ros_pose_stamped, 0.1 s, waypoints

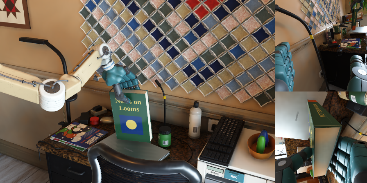R 565 -661 1117, 37 -32 -87, 92 25 30, 38, tips 0 -36 179, 43 27 183, 14 27 183, -14 27 183, -43 27 183. L 587 352 995, 51 -85 -7, -85 -49 -21, 156, tips 0 97 180, 43 -93 183, 14 -93 183, -14 -93 183, -43 -93 183. Camera -656 -1390 1716, 81 45 -38, 48 -88 -1
right_pose: {position: {x: 0.5650, y: -0.6607, z: 1.1174}, orientation: {x: 0.614, y: 0.747, z: -0.008, w: 0.254}}
right_gripper: {position: 0.0379}
right_thumb: {thumb_x: 0.0000, thumb_y: -0.0364, thumb_z: 0.1794}
right_index: {index_x: 0.0427, index_y: 0.0273, index_z: 0.1833}
right_middle: {middle_x: 0.0142, middle_y: 0.0273, middle_z: 0.1833}
right_ring: {ring_x: -0.0142, ring_y: 0.0273, ring_z: 0.1834}
right_little: {little_x: -0.0427, little_y: 0.0273, little_z: 0.1834}
left_pose: {position: {x: 0.5871, y: 0.3525, z: 0.9954}, orientation: {x: 0.596, y: -0.425, z: 0.625, w: 0.271}}
left_gripper: {position: 0.1564}
left_thumb: {thumb_x: 0.0000, thumb_y: 0.0966, thumb_z: 0.1802}
left_index: {index_x: 0.0427, index_y: -0.0934, index_z: 0.1834}
left_middle: {middle_x: 0.0142, middle_y: -0.0934, middle_z: 0.1834}
left_ring: {ring_x: -0.0142, ring_y: -0.0934, ring_z: 0.1834}
left_little: {little_x: -0.0427, little_y: -0.0934, little_z: 0.1834}

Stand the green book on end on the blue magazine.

right_pose: {position: {x: 0.5731, y: -0.6456, z: 1.1258}, orientation: {x: 0.553, y: 0.794, z: -0.006, w: 0.251}}
right_gripper: {position: 0.0233}
right_thumb: {thumb_x: 0.0000, thumb_y: -0.0159, thumb_z: 0.1736}
right_index: {index_x: 0.0427, index_y: 0.0197, index_z: 0.1811}
right_middle: {middle_x: 0.0142, middle_y: 0.0197, middle_z: 0.1811}
right_ring: {ring_x: -0.0142, ring_y: 0.0197, ring_z: 0.1811}
right_little: {little_x: -0.0427, little_y: 0.0197, little_z: 0.1811}
left_pose: {position: {x: 0.5869, y: 0.3519, z: 0.9955}, orientation: {x: 0.596, y: -0.425, z: 0.626, w: 0.271}}
